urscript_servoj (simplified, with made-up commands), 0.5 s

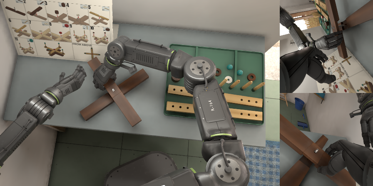R joints 69 23 -89 65 113 -63 -73, 520 -42 75, -7 -2 -100, -25 97 -1, 38, tips 13 11 105, 18 62 106, 4 61 105, -11 61 102, -23 60 91. L joints 70 47 -93 102 61 -10 -60, 578 64 174, 83 -21 -51, 26 97 2, 49, tips 13 -8 104, 18 -70 106, 3 -70 105, -10 -71 102, -23 -73 91. Torso joints 761. Base. Camera 186 -37 1130, 23 -10 -97, -40 -92 0
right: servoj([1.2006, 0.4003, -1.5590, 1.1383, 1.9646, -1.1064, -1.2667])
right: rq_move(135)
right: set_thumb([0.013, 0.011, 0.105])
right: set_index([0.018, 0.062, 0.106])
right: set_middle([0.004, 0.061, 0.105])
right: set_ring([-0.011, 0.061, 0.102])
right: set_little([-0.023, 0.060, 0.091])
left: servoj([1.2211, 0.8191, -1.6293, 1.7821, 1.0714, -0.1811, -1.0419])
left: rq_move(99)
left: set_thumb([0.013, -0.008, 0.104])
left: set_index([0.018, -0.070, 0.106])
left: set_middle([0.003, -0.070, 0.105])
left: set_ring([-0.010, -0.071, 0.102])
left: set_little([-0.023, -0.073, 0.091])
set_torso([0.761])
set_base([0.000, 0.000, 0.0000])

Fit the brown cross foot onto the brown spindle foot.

right: servoj([1.1492, 0.3586, -1.5561, 1.0505, 1.9531, -1.0910, -1.3273])
right: rq_move(182)
right: set_thumb([0.015, 0.048, 0.093])
right: set_index([0.018, 0.043, 0.100])
right: set_middle([0.003, 0.050, 0.102])
right: set_ring([-0.011, 0.057, 0.101])
right: set_little([-0.024, 0.058, 0.091])
left: set_index([0.018, -0.071, 0.106])
set_base([0.000, 0.000, 0.0004])
